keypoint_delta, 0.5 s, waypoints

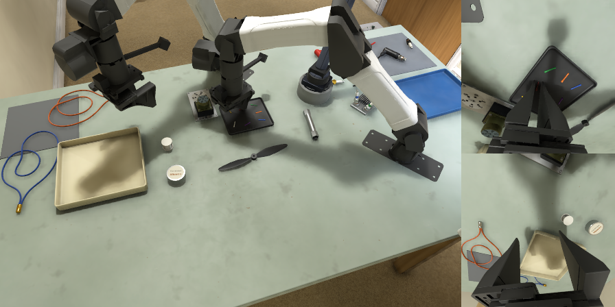R -221 557 582, 4 100 -3, 75 -5 -66, 75. L 38 658 651, 1 100 -1, 66 -1 -75, 12. Camera 673, 0 81 59, 100 0 0

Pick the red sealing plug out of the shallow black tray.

R500500500505500495496500504 L500500500492500511508499494
